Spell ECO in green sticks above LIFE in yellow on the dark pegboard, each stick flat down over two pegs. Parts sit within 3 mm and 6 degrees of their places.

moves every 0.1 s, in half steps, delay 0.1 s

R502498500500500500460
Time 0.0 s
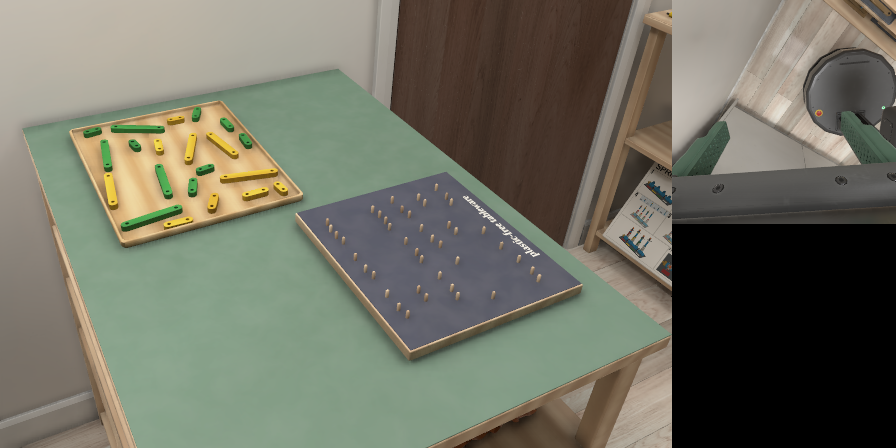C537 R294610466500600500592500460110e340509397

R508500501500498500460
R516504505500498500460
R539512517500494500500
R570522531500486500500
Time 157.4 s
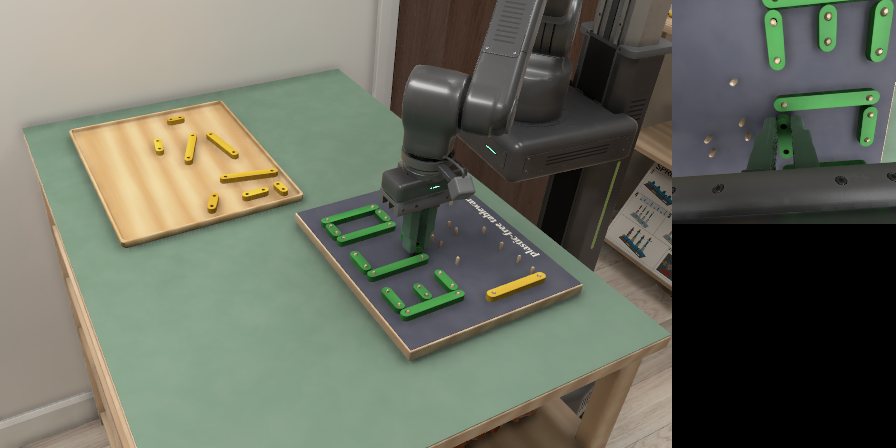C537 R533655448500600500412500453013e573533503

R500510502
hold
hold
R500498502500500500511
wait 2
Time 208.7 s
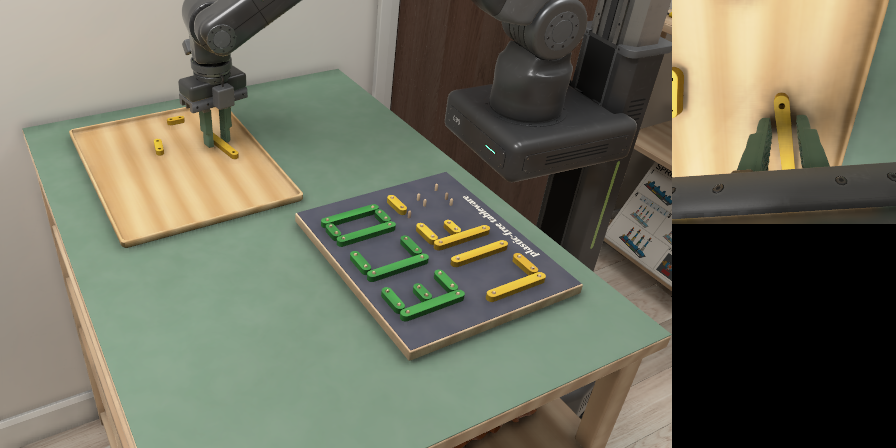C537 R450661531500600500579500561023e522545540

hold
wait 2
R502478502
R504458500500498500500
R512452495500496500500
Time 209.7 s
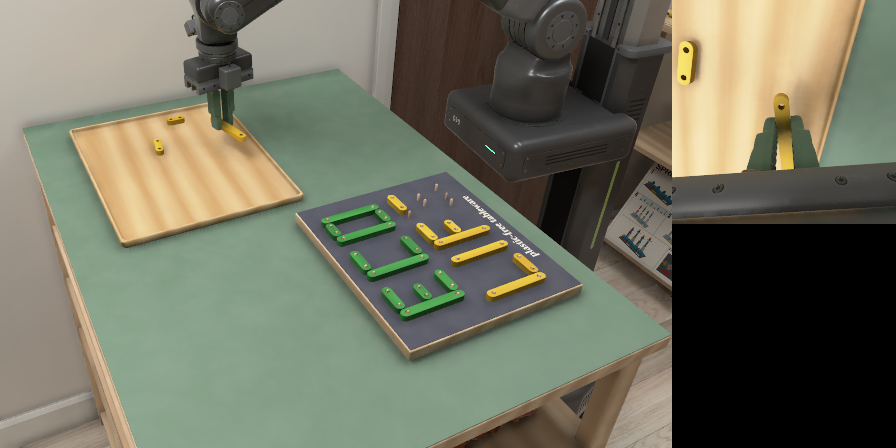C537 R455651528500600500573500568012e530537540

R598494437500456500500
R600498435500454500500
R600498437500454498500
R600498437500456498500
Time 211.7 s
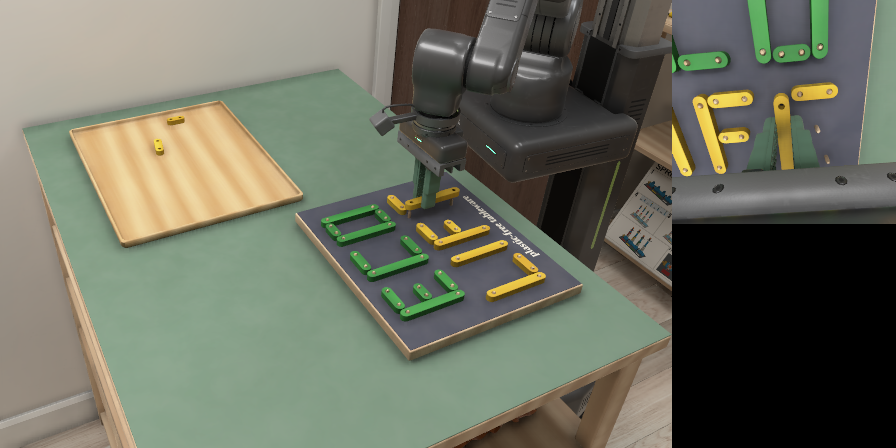C537 R538653474500600500454500589012e577522517

hold
R500498504
hold
R500498504
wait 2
R500504502
R498510502
R498514502
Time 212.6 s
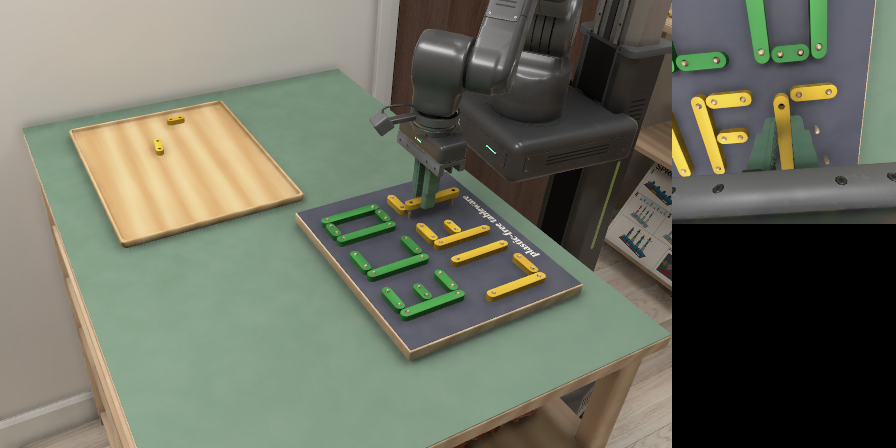C537 R538653474500600500454500589012e576522517

R500514502
R502516502
R500518502
hold
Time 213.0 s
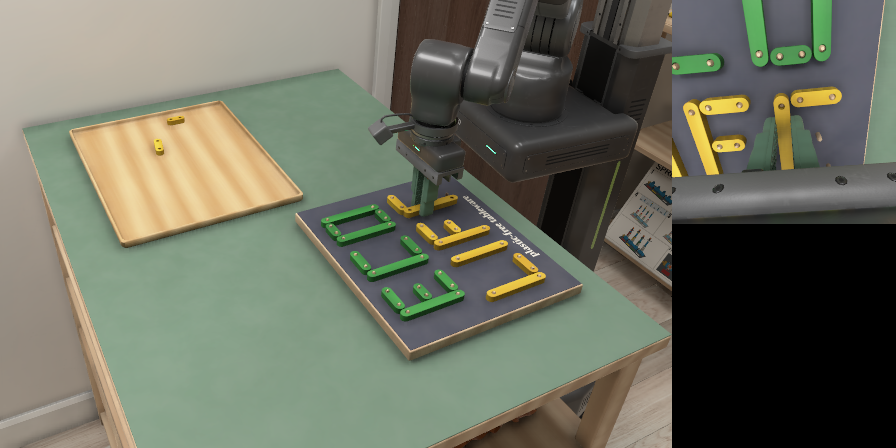C537 R538657474500600500454499589012e575524515

hold
R500500502500500500511
hold
hold
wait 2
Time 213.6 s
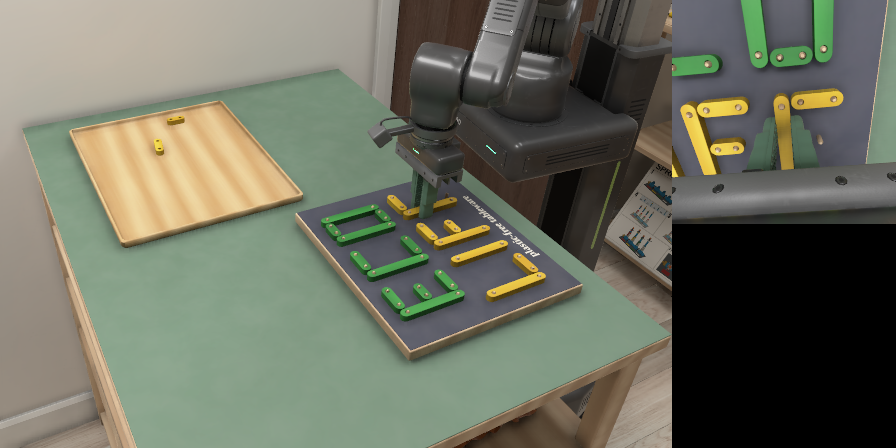C537 R538658474500600500454499589012e575524514

hold
R500494504
R502478504
R500464504
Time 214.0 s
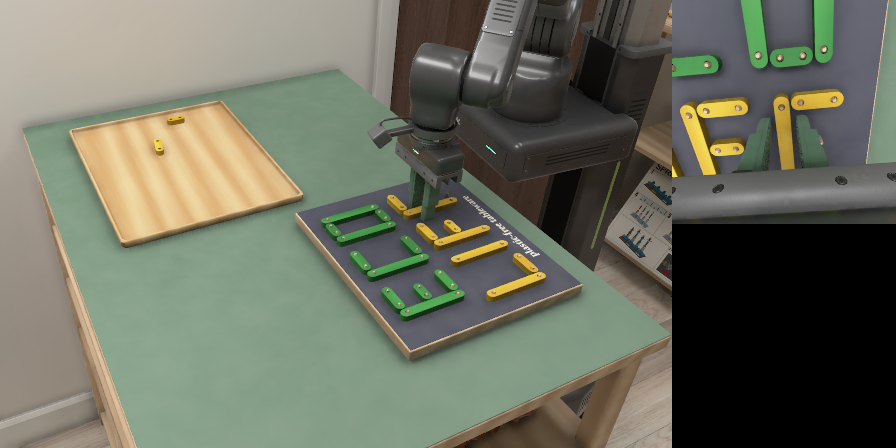C537 R538658474500600500454499589023e575524514

R492466507
R481476515
R454484533
R429488553
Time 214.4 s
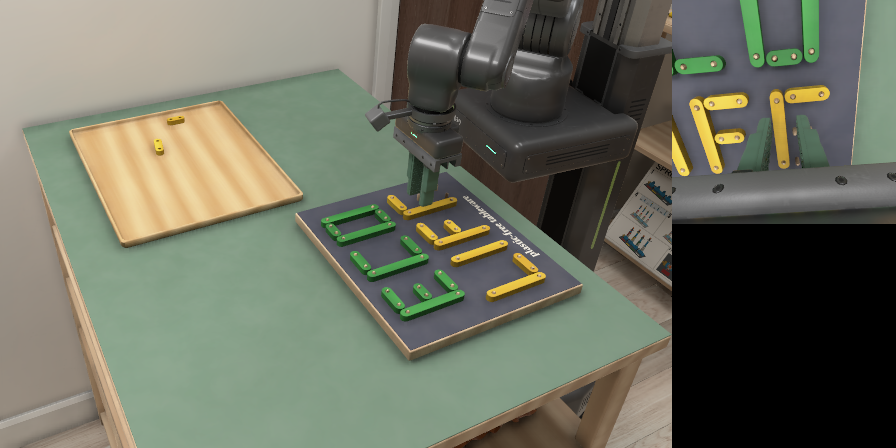C537 R536651475500600500454500589023e576521519

R410492564
R402496569
R403498571
R403498571
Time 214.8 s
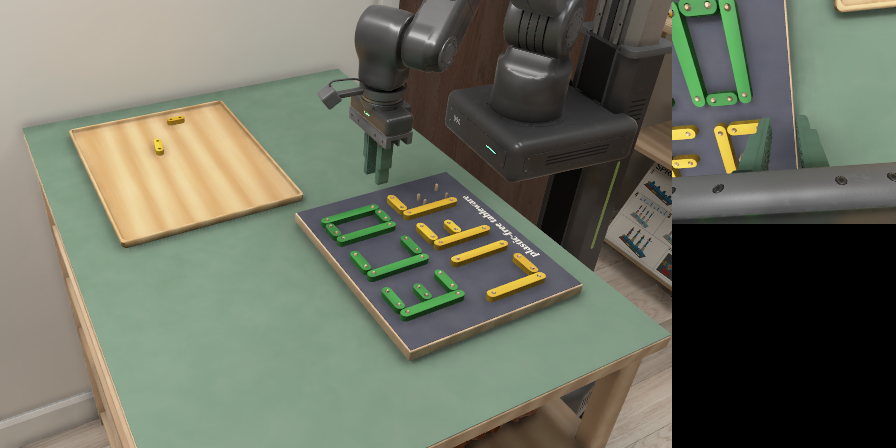C537 R517650488500600500454500589023e566521525

R403498571
R403498571
R403500571
R403500571
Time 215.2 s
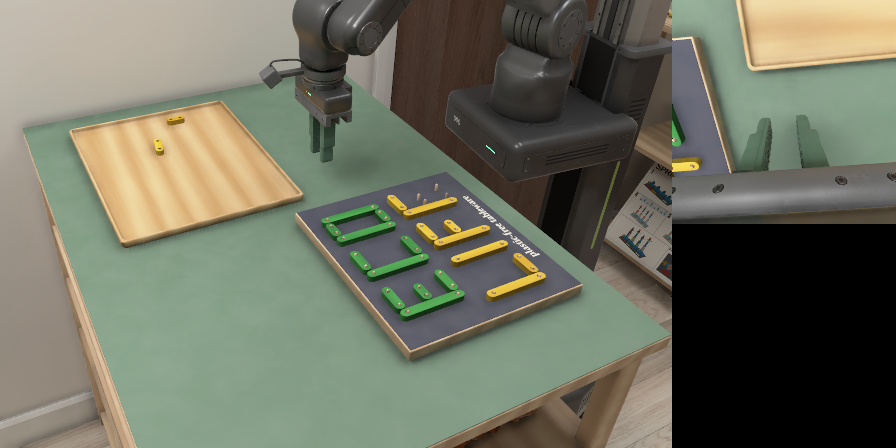C537 R495649503500600500454500589023e554524531

R403498571
R402496569
R402498569
R402500569
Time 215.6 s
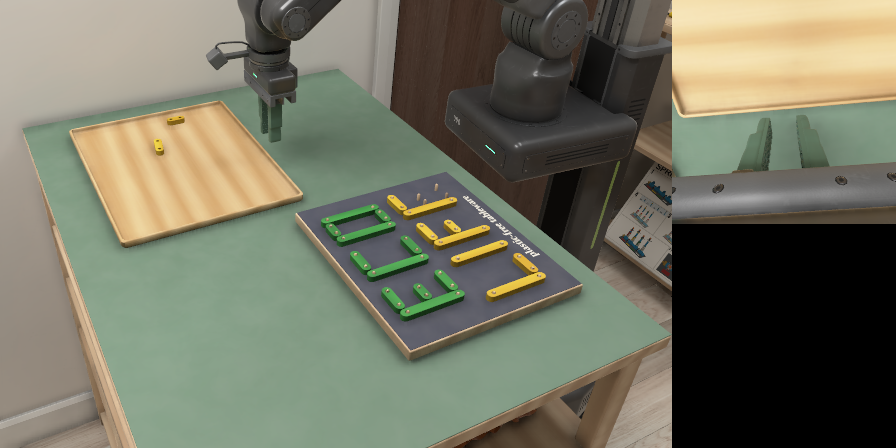C537 R473649519500600500454500589023e541530537

R403500571
R403498571
R404498569
R404502567
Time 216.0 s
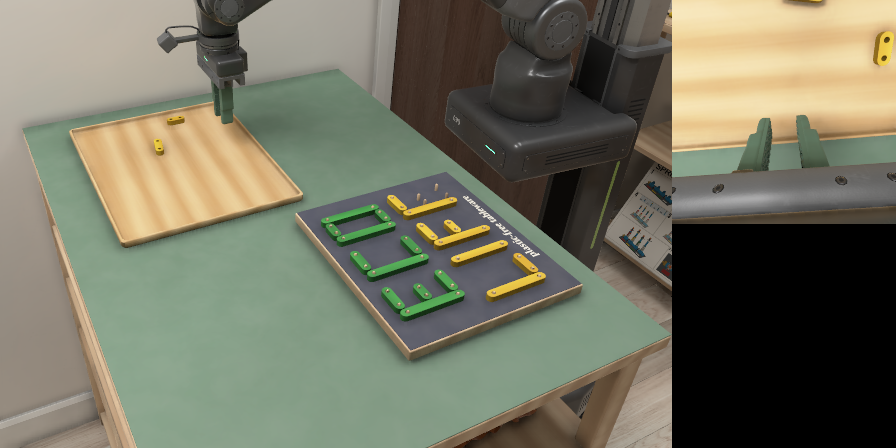C537 R451649534500600500454500589023e527539544

R410506564
R424512555
R450516537
R475516518
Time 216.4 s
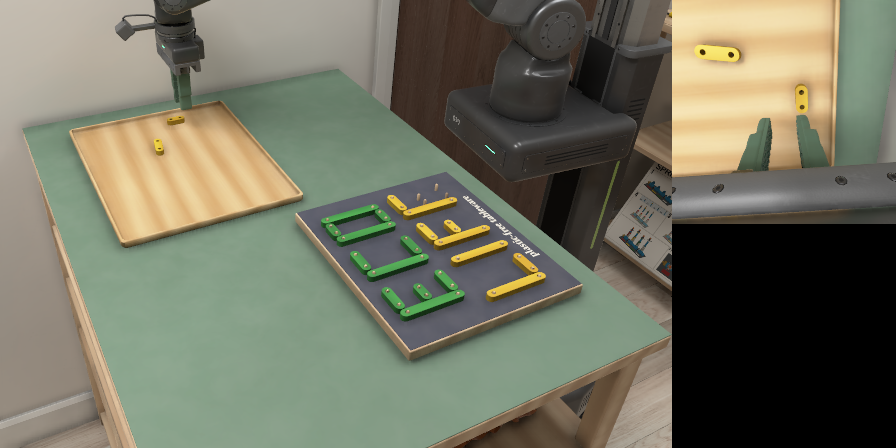C537 R431651548500600500454500589023e514551550

R492508507
hold
R502500500
hold
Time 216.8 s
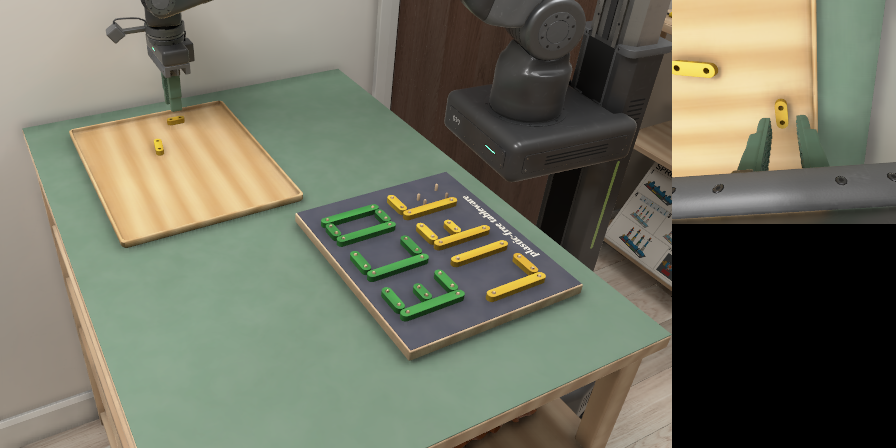C537 R427654551500600500454500589023e512555551

hold
hold
R504496498
R504496496
hold
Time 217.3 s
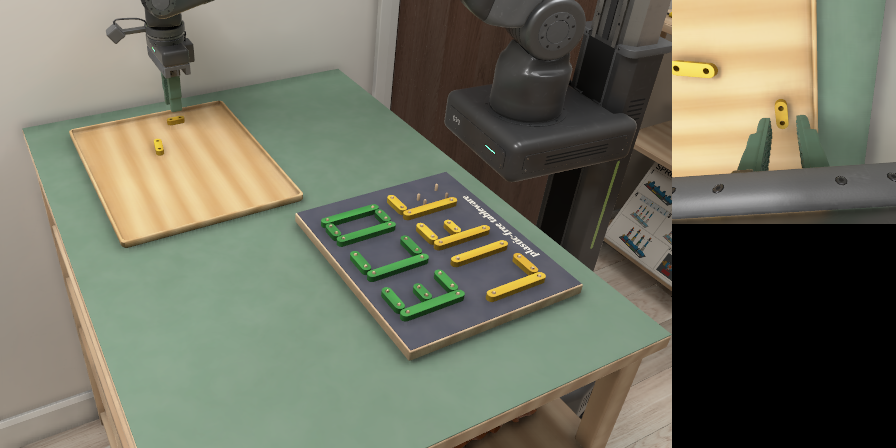C537 R427654551500600500454500589023e512555551

hold
hold
R504516500
R504534500
R502536500
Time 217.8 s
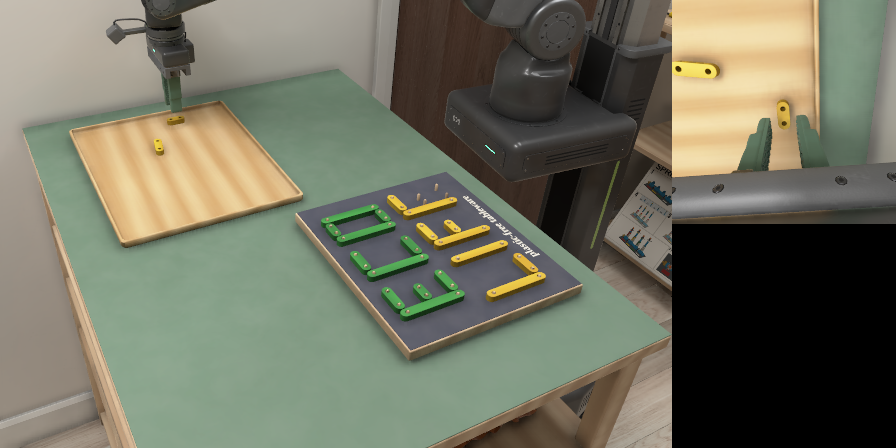C537 R428655550500600500454500589023e511555551

R500526500
R502514502
hold
R502498500
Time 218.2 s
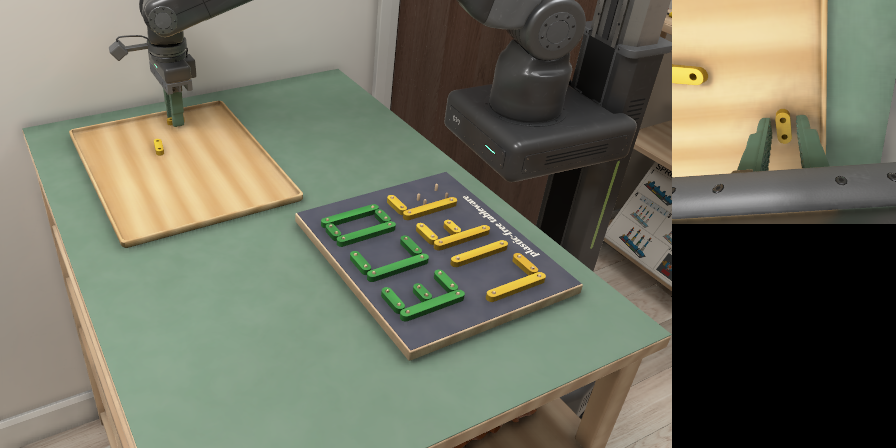C537 R428661550500600500454500589023e510558551

R502498498500500500476
hold
R502498500
hold
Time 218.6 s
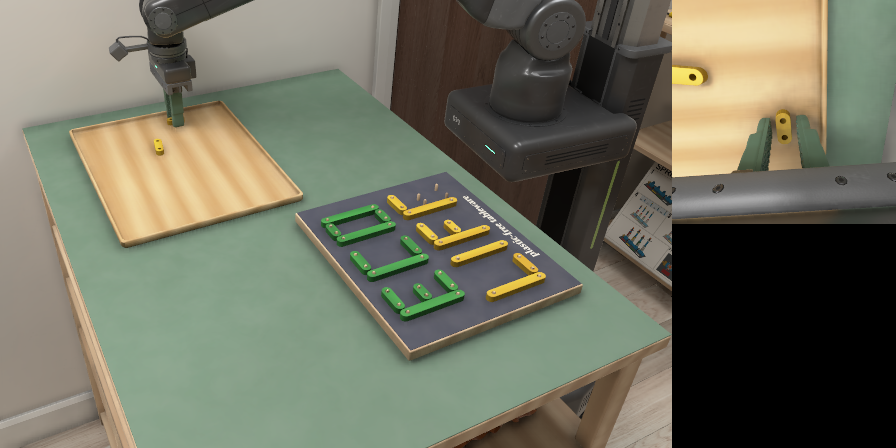C537 R428662550500600500454500589023e510559550

hold
hold
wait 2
R502478500
R504458498
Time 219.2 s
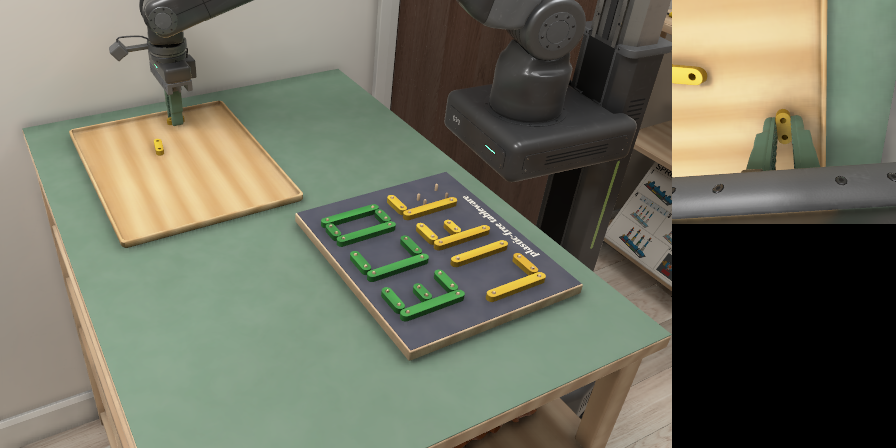C537 R428661550500600500454500589013e510559551

R512452493500504500500
R525458486500510500500
R554464468500522500500
R583472450500532500500
